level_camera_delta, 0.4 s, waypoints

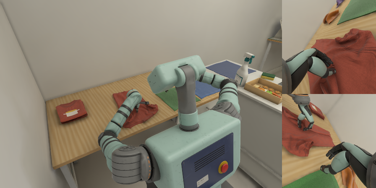R 135 627 1000, -8 100 4, -89 -9 44, 31, tips 13 18 104, 18 61 105, 3 61 105. L -56 717 894, 0 100 0, 7 0 -100, 13, tips 13 -26 104, 17 -51 105, 3 -53 106. Base. Camera 1523, -2 55 84, 100 4 0

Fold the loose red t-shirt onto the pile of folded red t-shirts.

R500500500500500500499t500500500i500501500m500500500 L500500500500500500514t500507500i500492500m500493500 B500500500
